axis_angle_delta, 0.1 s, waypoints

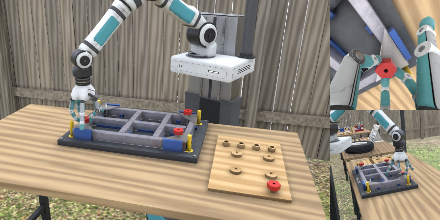R 621 -215 74, 1 0 -100, 40 -92 1, 32, tips 0 -24 145, 95 -31 143, 15 19 146, -13 19 145, -97 -32 142. Base. Camera 1450 797 597, -76 -55 -35, -59 81 2

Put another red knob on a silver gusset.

position: 0.0 0.0 -0.2; rotation: 0.01 0.02 -1.00 25.5; gripper: 1.7; thumb: 0.1 2.9 -1.9; index: 0.5 -0.2 -0.3; middle: -1.7 -2.5 -1.8; ring: 1.6 -2.1 -1.6; little: -0.2 -0.1 -0.2
base: 0.0 0.0 0.0
